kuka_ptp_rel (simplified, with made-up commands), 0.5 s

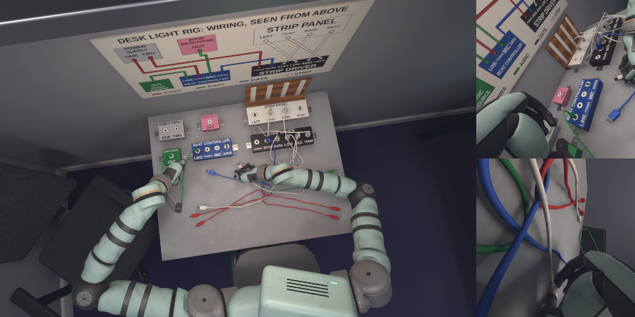R joints 62 33 -56 102 72 -50 -45, 515 71 2, 63 30 -72, -42 91 0, 3, tips 15 27 90, 16 50 91, 5 36 60. L joints 66 94 -39 120 109 -69 40, 501 276 173, 0 0 -100, -88 47 0, 11, tips 14 -23 91, 14 -57 91, 5 -36 62. Torso joints 162. Base. Camera 358 86 1150, 17 -1 -99, -15 -99 -2

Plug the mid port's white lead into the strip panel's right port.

R: PTP_REL {A1 0.60, A2 0.39, A3 0.24, A4 0.65, A5 0.48, A6 -0.63, A7 0.81}
R: GRIP(0.0)
R: SET_thumb({thumb_x 0.2, thumb_y 4.1, thumb_z -2.3})
R: SET_index({index_x 0.4, index_y -3.8, index_z -2.0})
R: SET_middle({middle_x 0.0, middle_y 0.1, middle_z -4.2})
L: GRIP(11.0)
